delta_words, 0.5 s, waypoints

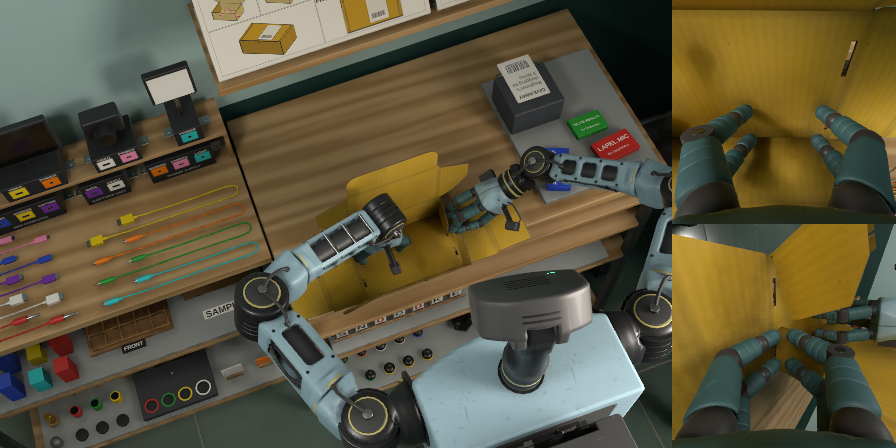R 123 1654 872, -77 60 -22, -56 -80 -22, 5, tips 18 -11 131, 19 10 131, -19 9 131, -19 -11 131. L -38 1663 824, -7 98 21, -94 0 -33, 64, tips 19 40 131, 19 -40 131, -19 -40 131, -19 40 131. Base. Camera 2504, -7 88 47, 100 8 0

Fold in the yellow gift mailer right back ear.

R left 48 down 1 near 9 tipaway 3 cw 1 tipright 2 open 1t500500500i500501500m500504501r500500500 L left 2 down 8 away 1 tipaway 0 close 15t500496500i500504501m500500500r500500500 B500500500
